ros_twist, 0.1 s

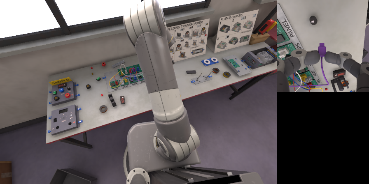R 521 -40 127, -20 17 -97, -97 11 22, 7, tips 0 -17 158, 30 107 171, 0 13 161, -30 96 176. Base. Camera 5 148 852, 49 -7 -87, -13 -99 0

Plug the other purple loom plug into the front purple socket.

twist: {linear: {x: 0.091, y: -0.030, z: 0.016}, angular: {x: 0.62, y: -0.14, z: 0.21}}
gripper: {position: 0.000}
thumb: {thumb_x: 0.000, thumb_y: -0.010, thumb_z: 0.010}
index: {index_x: 0.000, index_y: 0.000, index_z: 0.000}
middle: {middle_x: 0.000, middle_y: 0.010, middle_z: 0.010}
ring: {ring_x: 0.000, ring_y: -0.006, ring_z: 0.011}
cmd_vel: {linear: {x: 0.000, y: 0.000}, angular: {z: 0.00}}
